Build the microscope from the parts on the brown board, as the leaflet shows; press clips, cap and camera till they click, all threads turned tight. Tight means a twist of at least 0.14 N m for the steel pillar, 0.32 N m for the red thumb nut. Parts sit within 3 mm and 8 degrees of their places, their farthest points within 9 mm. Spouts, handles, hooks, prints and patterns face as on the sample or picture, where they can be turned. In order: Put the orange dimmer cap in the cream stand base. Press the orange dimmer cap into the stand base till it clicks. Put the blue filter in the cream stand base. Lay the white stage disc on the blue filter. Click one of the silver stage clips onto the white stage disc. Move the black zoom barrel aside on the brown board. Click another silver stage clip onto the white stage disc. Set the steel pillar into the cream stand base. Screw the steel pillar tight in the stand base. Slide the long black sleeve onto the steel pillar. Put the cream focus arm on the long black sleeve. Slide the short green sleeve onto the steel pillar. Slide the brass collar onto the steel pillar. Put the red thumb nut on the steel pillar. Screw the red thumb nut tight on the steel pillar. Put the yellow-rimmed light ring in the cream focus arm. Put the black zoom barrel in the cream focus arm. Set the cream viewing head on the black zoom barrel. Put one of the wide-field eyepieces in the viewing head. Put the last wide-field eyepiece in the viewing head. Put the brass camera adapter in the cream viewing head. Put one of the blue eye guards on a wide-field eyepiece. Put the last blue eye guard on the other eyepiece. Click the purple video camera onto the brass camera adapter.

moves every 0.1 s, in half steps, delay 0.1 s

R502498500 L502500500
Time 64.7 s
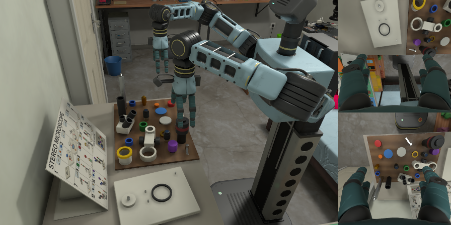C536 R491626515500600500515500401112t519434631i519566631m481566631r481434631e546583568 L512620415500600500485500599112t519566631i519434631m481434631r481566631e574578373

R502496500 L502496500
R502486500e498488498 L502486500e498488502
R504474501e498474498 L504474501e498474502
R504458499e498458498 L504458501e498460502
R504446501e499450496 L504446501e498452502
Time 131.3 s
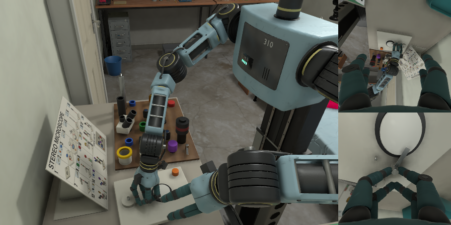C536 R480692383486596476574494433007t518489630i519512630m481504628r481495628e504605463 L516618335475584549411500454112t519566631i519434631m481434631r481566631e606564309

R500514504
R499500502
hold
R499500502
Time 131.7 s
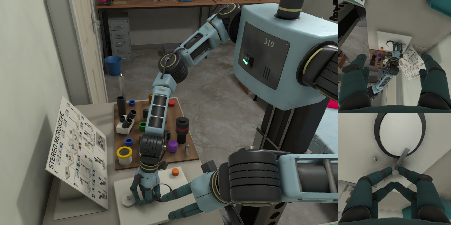C536 R480692383487596476574494433007t518489630i519512630m481504628r481495628e504605463 L516618335475584549411500454112t519566631i519434631m481434631r481566631e606564309

hold
hold
hold
R500500504t501526485i499457464m500466471r500534472
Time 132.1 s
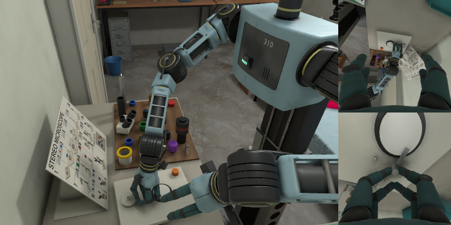C536 R480692383486596476574494433007t518489630i519512630m481504628r481494628e504605463 L516618335475584549411500454112t519566631i519434631m481434631r481566631e606564309

Rt500513494i499476487m500481489r500519489
R500498504t500499500i500501500m500501500r500499500
R500496504t500498500i500502500m500502500r500498500
R500494504t500496500i500504500m500504500r500496500
R501482503t500494501i500504500m500508501r500493501
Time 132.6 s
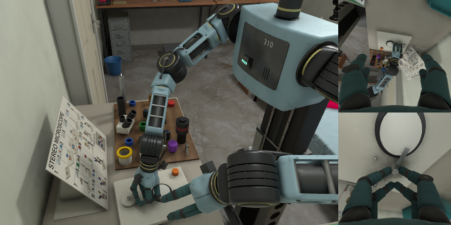C536 R480692383486596476574494433013t518487630i519515631m481506628r481492629e504605463 L516618335475584549411500454112t519566631i519434631m481434631r481566631e606564309

R501472503t500494501i500505500m500510502r500492502
R501464503t500497501i500503500m500509502r500492502
R501466503i500501500m500507501
R501476503m500504501r500496501
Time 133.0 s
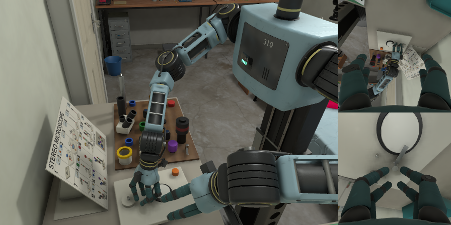C536 R480688383486596476574494433023t518481631i519520631m481515630r481484630e502603465 L516618335475584549411500454112t519566631i519434631m481434631r481566631e606564309

Rm500503501
Rt500499500
R501498503
hold
hold
